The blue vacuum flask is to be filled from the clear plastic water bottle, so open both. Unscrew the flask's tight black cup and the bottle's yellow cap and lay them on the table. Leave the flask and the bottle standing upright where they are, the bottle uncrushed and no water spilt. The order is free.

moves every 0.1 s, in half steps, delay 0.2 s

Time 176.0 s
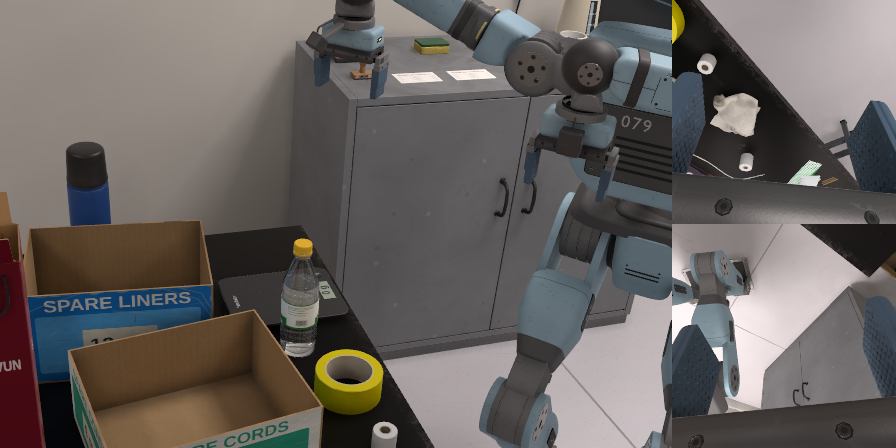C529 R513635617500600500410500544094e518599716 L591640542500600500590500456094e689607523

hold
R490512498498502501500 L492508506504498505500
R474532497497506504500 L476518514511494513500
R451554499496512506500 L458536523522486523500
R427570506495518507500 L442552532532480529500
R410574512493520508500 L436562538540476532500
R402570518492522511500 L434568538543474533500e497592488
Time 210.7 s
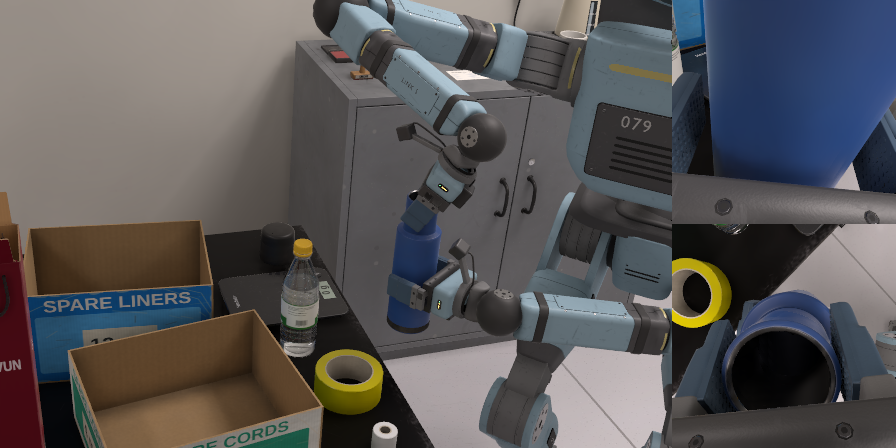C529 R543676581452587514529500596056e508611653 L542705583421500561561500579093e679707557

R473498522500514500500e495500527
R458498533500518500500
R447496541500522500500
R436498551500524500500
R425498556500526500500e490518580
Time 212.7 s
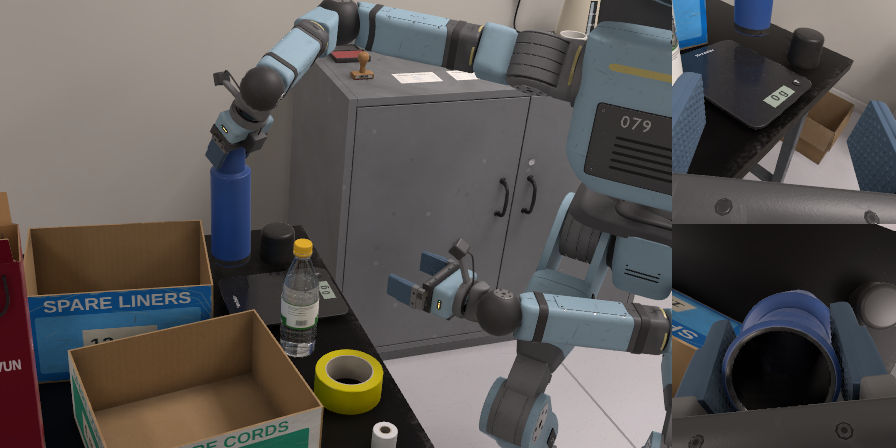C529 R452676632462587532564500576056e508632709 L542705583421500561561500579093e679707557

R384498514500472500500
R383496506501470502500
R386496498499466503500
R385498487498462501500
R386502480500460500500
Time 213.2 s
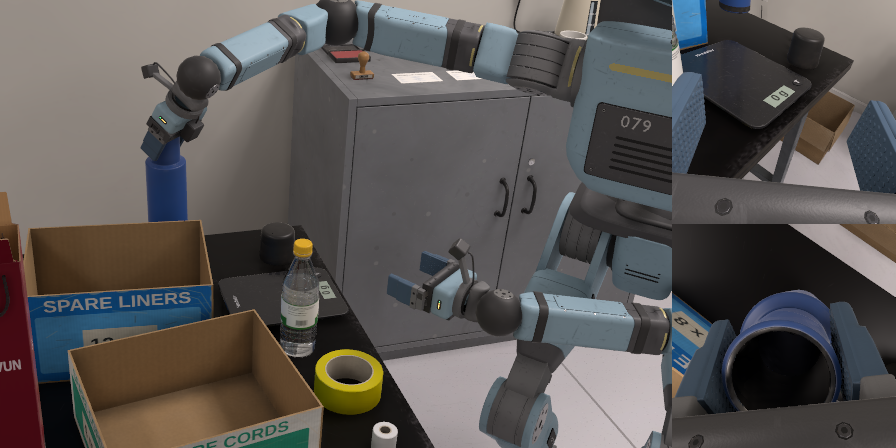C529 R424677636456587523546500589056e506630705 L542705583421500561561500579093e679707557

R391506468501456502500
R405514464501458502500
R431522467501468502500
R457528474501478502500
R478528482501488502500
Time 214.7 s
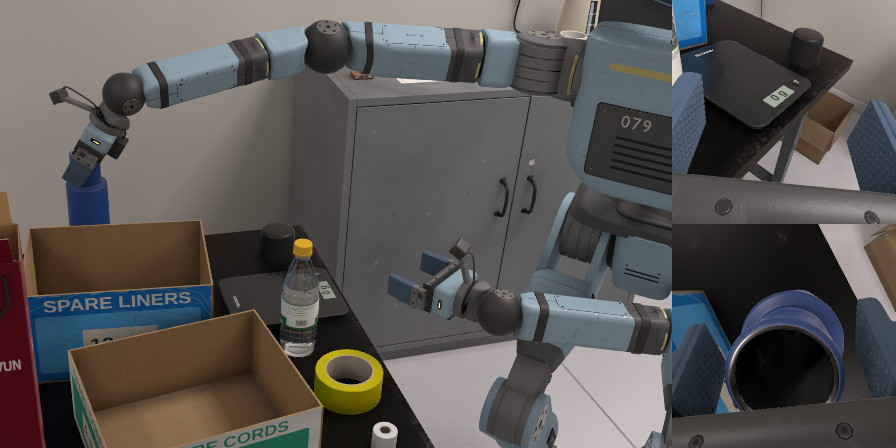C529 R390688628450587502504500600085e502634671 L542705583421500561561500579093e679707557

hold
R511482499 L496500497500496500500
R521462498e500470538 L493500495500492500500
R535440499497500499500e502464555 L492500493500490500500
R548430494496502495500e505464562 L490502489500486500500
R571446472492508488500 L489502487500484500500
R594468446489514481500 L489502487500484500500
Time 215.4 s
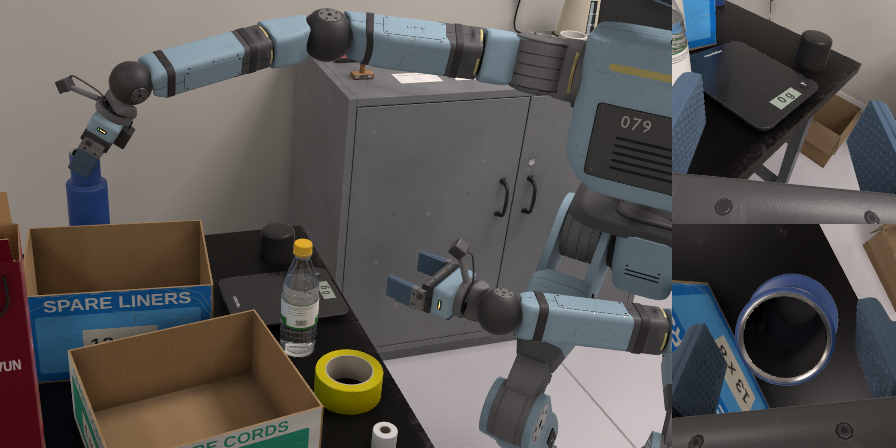C529 R395680627450587502504500600085e502629679 L541705582418500557557500582093e679707557

R605490427487518477500 L487504486500484500500
R606506424490518478475 L488504488500484500500
R607512424491516482500e502490499 L488502488500484500500
R610512425491516482500 L489502487500486500500
R612510424493516481500 L489502487500486500500
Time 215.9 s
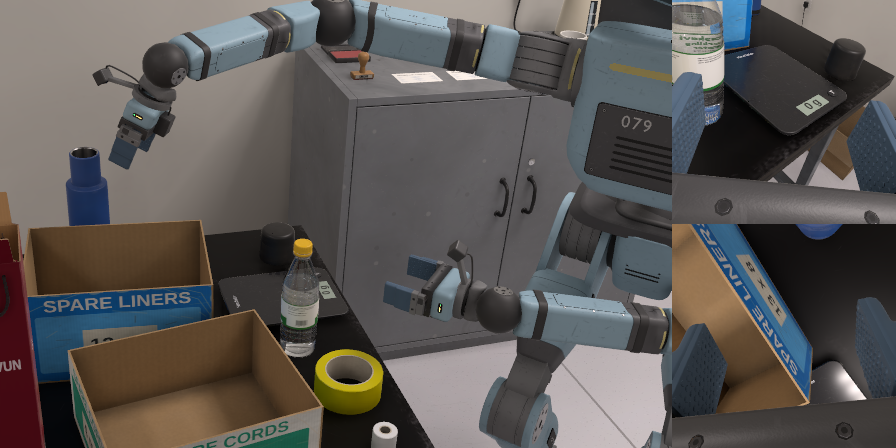C529 R422673611465594499519509598085e503625688 L538706578409500542542500591093e680708558

R611510426494516483500 L489502487500484500500
R612508428495516485500e499488474 L488502488500484500500
R615504431497518484500 L489502490500484500500
R616498433497518484500 L489502487500484500500
R618498436498518486500 L489502487500484500500
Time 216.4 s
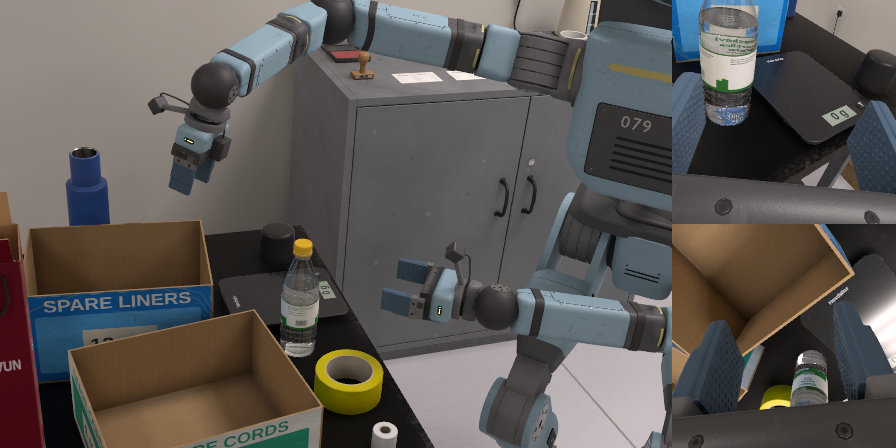C529 R452675592479598497536510593060e503623683 L534706575404500529529500596093e679707558

R619496438499520485500e501482462 L488504488500484500500
R619494443499520485500e502480459 L489502490500486500500
R621494446499522485500e502486459 L490502489500486500500
R615500453500524487500e503488461 L490504489500486500500
R585512465501522488500 L493502490500490500500
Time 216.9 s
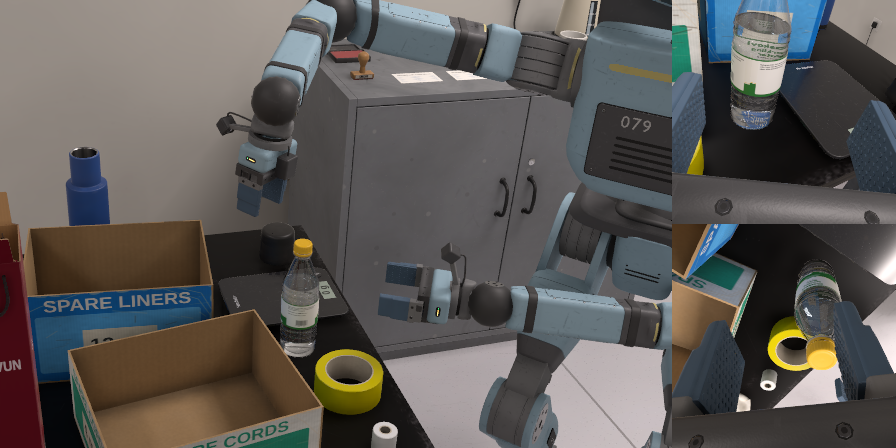C529 R481674576490599498552507585060e503620675 L532707572401500516516500599093e677705556

R557524479501518488500 L495500494500494500500
R527520491501512493500 L496502497499496498500
hold
hold
hold
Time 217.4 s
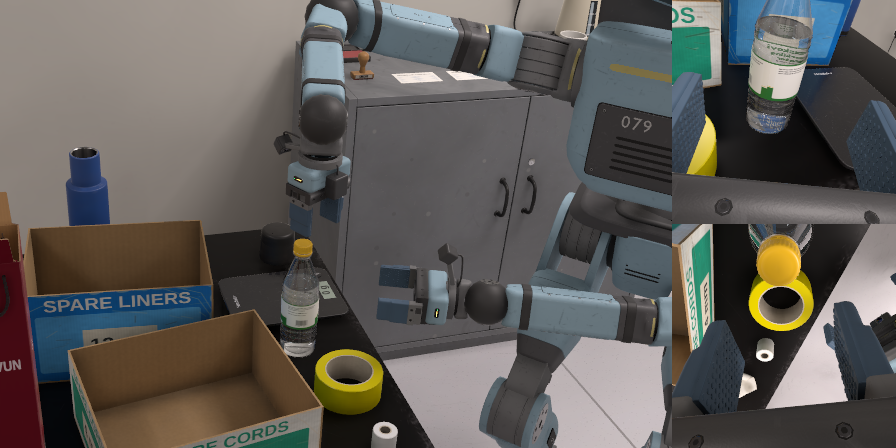C529 R502677569499600500566500575060e504619668 L530707570400500507507500600093e675701554

R492504506
R484514512 L500500500
R479528517
R479540517500500500488
R486546511
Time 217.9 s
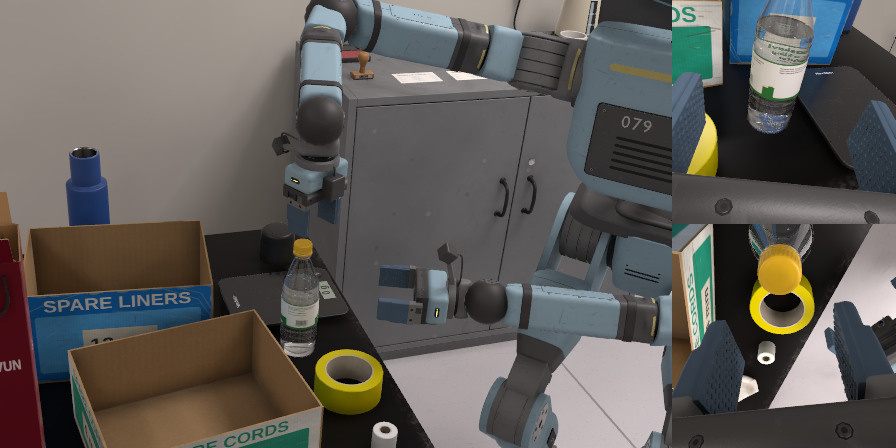C529 R500678570499600500567500575060e504620669 L530707570400500507507500600093e675700553

R492544506
R496532502
R500518500e500500496
R502508499e501494497
hold
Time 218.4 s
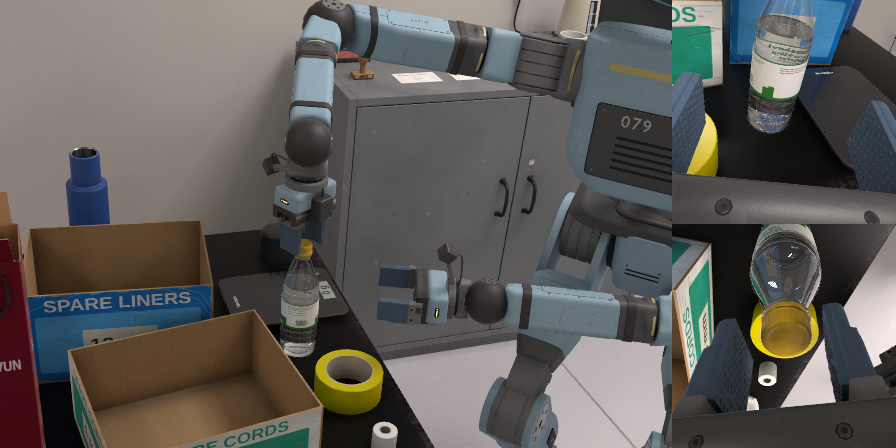C529 R497689573500600500567500575048e503624671 L530707570400500507507500600093e675700553

hold
R500498500500500500460
R500498500500500500460
R500500500500500500460
R500500500500500500490
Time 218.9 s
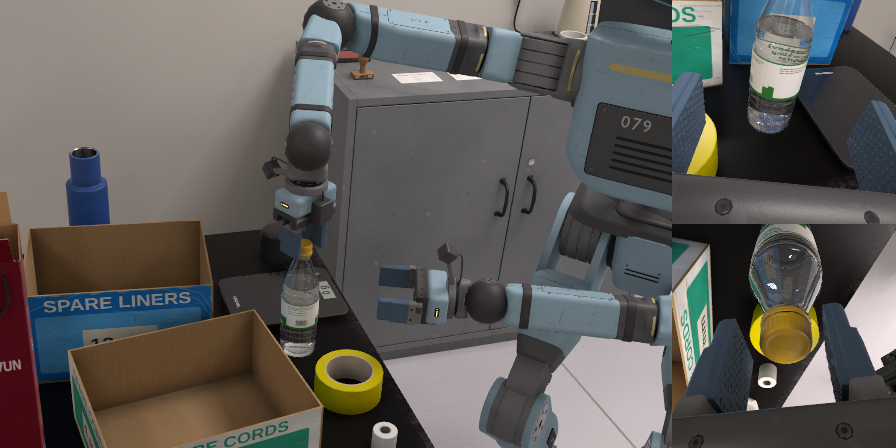C529 R497690572499600500567500575044e503623670 L530707570400500507507500600093e675700553

R500500500500500500490
R500500500500500500490
hold
hold
hold
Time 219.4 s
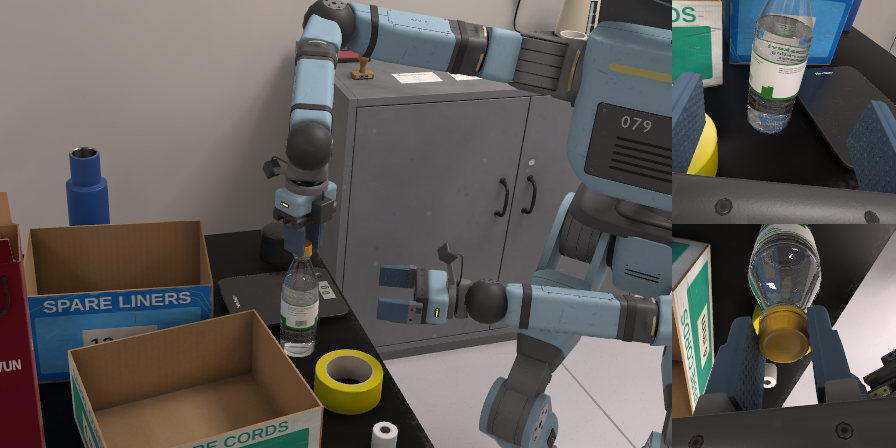C529 R497690572499600500567500575031e503623670 L530707570400500507507500600093e675700553

hold
R500484500
R506468499
R523452498
R543446497
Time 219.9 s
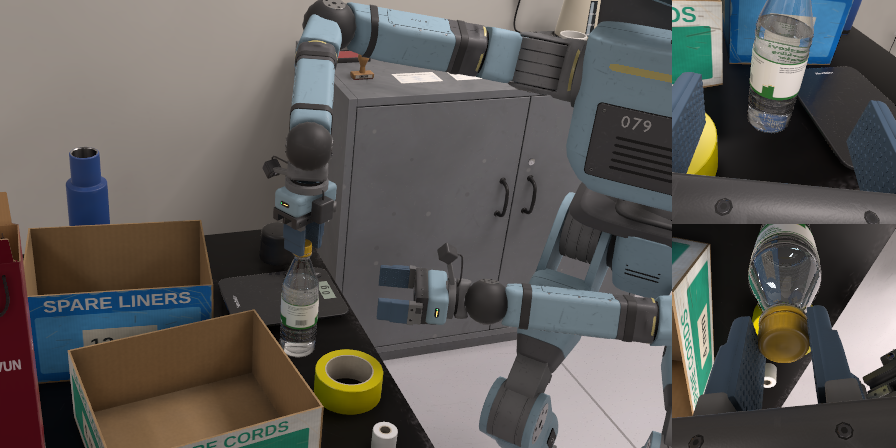C529 R497689573499600500567500575031e503623670 L530707570400500507507500600093e675700553

R565460493
R581484492e503486488
R581498492e503490483
R573498494e503490483
R564498495e503492483
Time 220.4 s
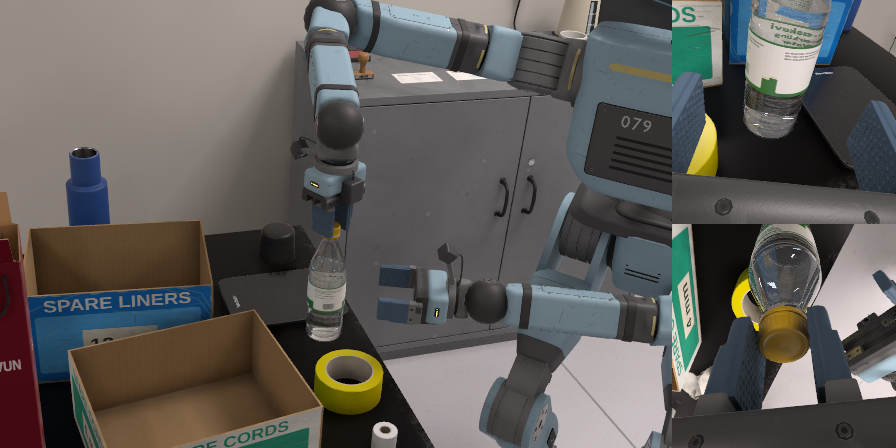C529 R510680571499600500567501575031e503620670 L530707570400500507507500600093e675700553

R558496496e502494486
R556496497e503494483
R554498496e503492483
R543498497e503496483
R530498499e502496490
